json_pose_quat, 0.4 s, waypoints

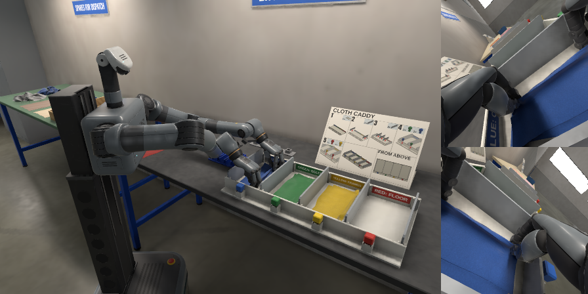R 604 -21 39, 13 -10 -99, 79 -59 16, 0, tips 14 44 122, 24 53 126, 6 58 124, -13 50 121. L 713 124 39, 13 -10 -99, -78 60 -17, 0, tips 15 -41 122, 24 -53 126, 6 -58 123, -13 -48 121. Base. Camera 514 -1097 728, -4 90 -43, 100 3 -4
{"right": {"position": [0.604, -0.021, 0.039], "rotation": [0.073, 0.892, 0.446, 0.035], "gripper": 0.000, "thumb": [0.014, 0.044, 0.122], "index": [0.024, 0.053, 0.126], "middle": [0.006, 0.058, 0.124], "ring": [-0.013, 0.050, 0.121]}, "left": {"position": [0.713, 0.124, 0.039], "rotation": [0.038, -0.438, 0.895, -0.076], "gripper": 0.000, "thumb": [0.015, -0.041, 0.122], "index": [0.024, -0.053, 0.126], "middle": [0.006, -0.058, 0.123], "ring": [-0.013, -0.048, 0.121]}, "base": [0.000, 0.000, 0.000]}

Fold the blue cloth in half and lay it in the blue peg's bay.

{"right": {"position": [0.607, -0.024, 0.037], "rotation": [0.084, 0.891, 0.446, 0.036], "thumb": [0.022, 0.072, 0.107], "index": [0.022, 0.030, 0.115], "middle": [0.006, 0.050, 0.120]}, "left": {"position": [0.717, 0.121, 0.036], "rotation": [0.042, -0.441, 0.892, -0.089], "thumb": [0.021, -0.071, 0.107], "index": [0.022, -0.029, 0.114], "middle": [0.006, -0.051, 0.120]}}
